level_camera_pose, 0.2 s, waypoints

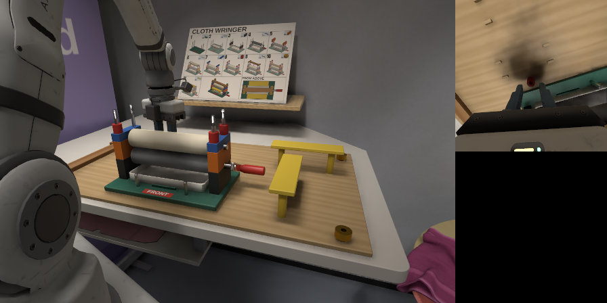R -171 235 666, -1 100 -1, 83 0 -56, 34. Camera 299, -1 36 93, 100 2 0
R457559416499600499583500444034

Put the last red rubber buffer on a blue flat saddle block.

hold
